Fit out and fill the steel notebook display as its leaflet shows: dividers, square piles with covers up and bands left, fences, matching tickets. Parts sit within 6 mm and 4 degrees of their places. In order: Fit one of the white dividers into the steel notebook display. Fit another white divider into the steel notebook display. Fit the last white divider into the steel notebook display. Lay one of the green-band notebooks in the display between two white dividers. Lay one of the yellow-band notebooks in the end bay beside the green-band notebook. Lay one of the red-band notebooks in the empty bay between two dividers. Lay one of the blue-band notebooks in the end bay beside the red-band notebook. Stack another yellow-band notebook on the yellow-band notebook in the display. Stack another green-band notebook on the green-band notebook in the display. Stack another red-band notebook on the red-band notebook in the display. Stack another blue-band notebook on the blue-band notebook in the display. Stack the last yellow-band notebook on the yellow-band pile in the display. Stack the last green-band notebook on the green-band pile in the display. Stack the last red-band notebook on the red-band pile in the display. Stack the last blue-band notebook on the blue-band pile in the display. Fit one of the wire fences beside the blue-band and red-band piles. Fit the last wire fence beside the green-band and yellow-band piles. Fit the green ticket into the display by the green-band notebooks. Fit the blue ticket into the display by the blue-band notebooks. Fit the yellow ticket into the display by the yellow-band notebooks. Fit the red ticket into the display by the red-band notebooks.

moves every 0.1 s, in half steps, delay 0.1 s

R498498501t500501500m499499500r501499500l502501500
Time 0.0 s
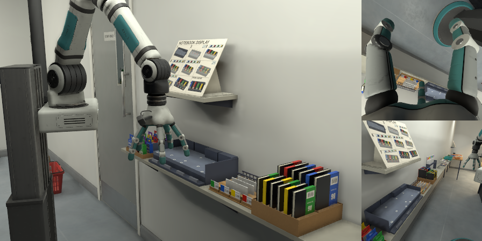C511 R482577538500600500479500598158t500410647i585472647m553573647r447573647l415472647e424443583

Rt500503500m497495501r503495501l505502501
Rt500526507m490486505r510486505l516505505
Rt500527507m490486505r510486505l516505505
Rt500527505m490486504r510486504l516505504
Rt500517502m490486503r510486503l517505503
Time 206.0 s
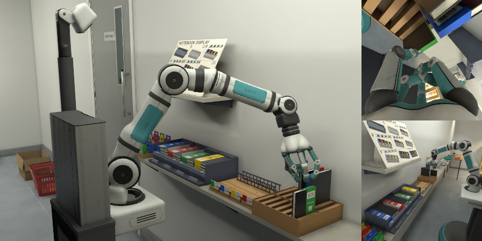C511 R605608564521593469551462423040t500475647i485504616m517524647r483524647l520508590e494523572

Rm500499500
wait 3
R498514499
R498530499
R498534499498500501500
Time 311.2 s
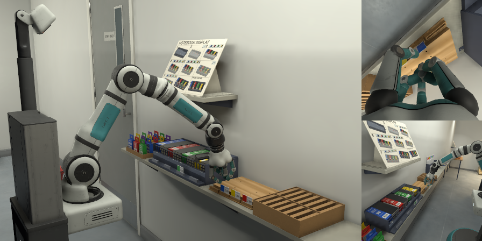C511 R545636642521594527581468550021t500476645i486504618m509513647r490513647l520507592e452523590

hold
hold
hold
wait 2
R498500501
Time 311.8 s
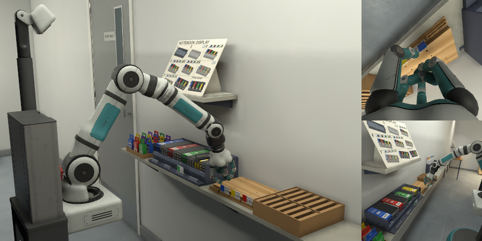C511 R545636642521594527580467550021t500476645i486504618m509513647r490513647l520507592e453523590

hold
R499498498
hold
R499500498t500502499
R498520499
R498538499
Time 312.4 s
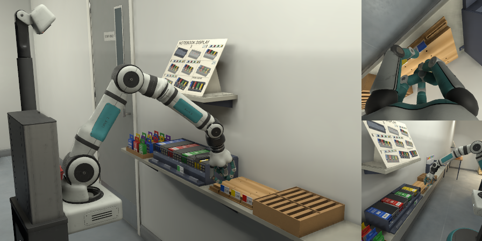C511 R545636642521594527580467550021t500476645i486504618m509513647r490513647l520507592e453523590

R499538498499500498500t500501499
R499530498
R498526499
R499524498
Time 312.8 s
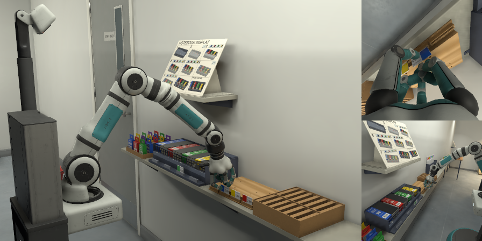C511 R545644642522594527580467550019t500478643i486504618m509513647r490513647l520507592e456526591

R499514498
hold
hold
hold
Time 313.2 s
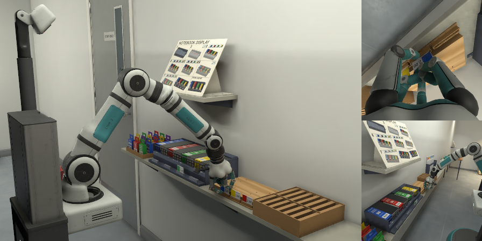C511 R545648642522594527580467550019t500479643i486504618m509513647r490513647l520507592e457527592

Rt500502502m498498500r502498500
hold
Rt500502502
Rt500502502m498498500r502498500
Rt500502502m498498500r502498500
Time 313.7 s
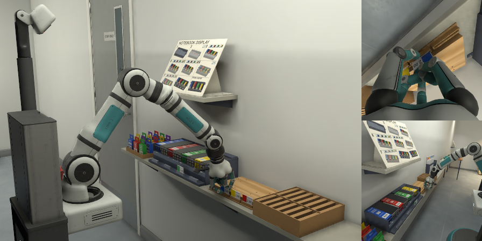C511 R545648642522594527580467550015t500480645i486504618m508511647r492511647l520507592e457527592

Rt500503502r502498500
Rt500505500m498498500r502498500
Rt500507498m498497499r502498499
Rt500508497r502497499
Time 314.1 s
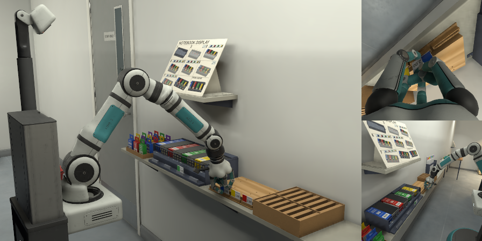C511 R545648642522594527580467550012t500483647i486504618m507510647r493510647l520507592e457527592

Rt500509496m497496498r503497498
Rt500508496
Rt500508495r503497498
Rt500509495
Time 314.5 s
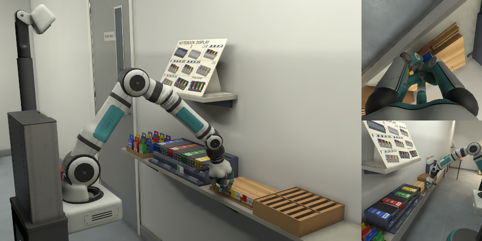C511 R545648642522594527580467550003t500492644i486504618m507507647r493508647l520507592e457527592

hold
Rt500509495m495496497r504497498
Rm495496497r504498498
Rt500509495m494496497
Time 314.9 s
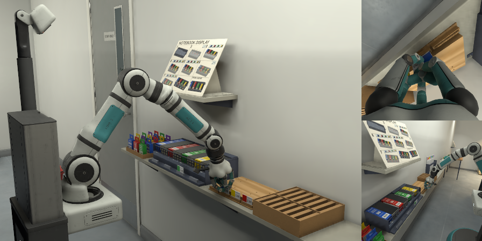C511 R545648642522594527580467550002t500495643i486504618m507508647r493508647l520507592e457527592

Rm495496497r505497498
R499488498t500509495
R499470498
R499458498
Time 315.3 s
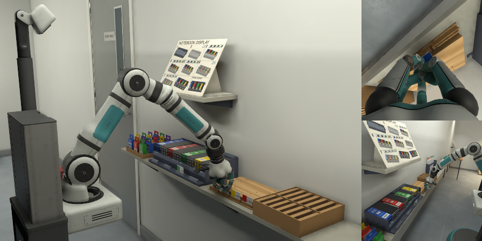C511 R545647642522594527580467550002t500497643i486504618m506510648r493510648l520507592e457526592

R499454498
R499462498
R499480498
Rt500500499
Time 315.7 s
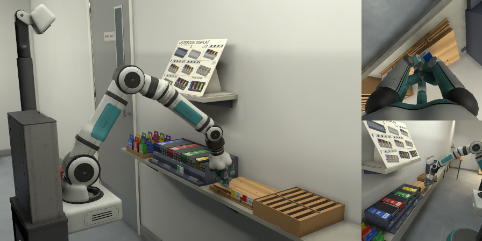C511 R545638642522594527580467550002t500497643i486504618m506510648r494510648l520507592e453524590

Rt500499500m496495497r504496497
Rt500498500
Rt500501499m496496497
Rt500504497r504497498
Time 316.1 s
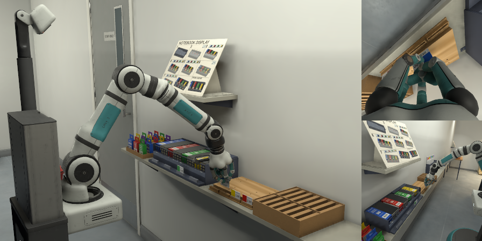C511 R545638642522594527580467550003t500495644i486504618m506509648r494509648l520507592e453524590

R498498501t500508495
R478490517497498505500t500509495
R447480542494496510500
R424472563491494511500t500508495
